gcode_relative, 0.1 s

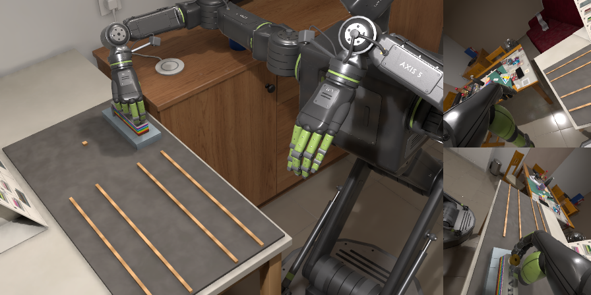R 300 -531 927, -2 -1 -100, 54 84 -2, 17, tips 15 30 124, 23 62 125, 6 62 124, -10 40 58, -21 40 52. L 365 91 1190, 0 0 -100, -100 0 0, 96, tips 15 12 123, 21 -106 124, 4 -106 125, -13 -107 122, -28 -104 102. Base. Camera 1082 577 1945, -53 -54 -65, -67 74 -6

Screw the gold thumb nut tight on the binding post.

T1 G91 G1 X0.0 Y0.0 Z0.0 A-0.1 B-0.2 C-10.5 S2.2
T1 M100 (ring) 0.1 0.8 -0.9
T2 G91 G1 X-0.3 Y0.0 Z0.1
